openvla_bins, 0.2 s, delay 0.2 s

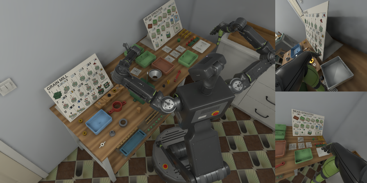R 547 -378 1462, -24 60 77, -13 -80 58, 96, tips 15 -12 123, 21 106 124, 4 106 125, -13 107 122, -28 104 102. L -125 -151 1562, -8 44 89, 81 -50 32, 96, tips 7 17 120, 22 -115 120, 4 -118 123, -10 -40 66, -22 -39 59. Base. Camera 1287, -1 -59 -81

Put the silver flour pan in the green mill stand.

128 128 128 128 128 128 255 128 128 128 128 128 128 128 128 128 128 128 128 128 128 128 129 128 128 128 128 126 255 128 128 128 128 128 128 128 128 128 128 128 128 128 128 128 128 128 128
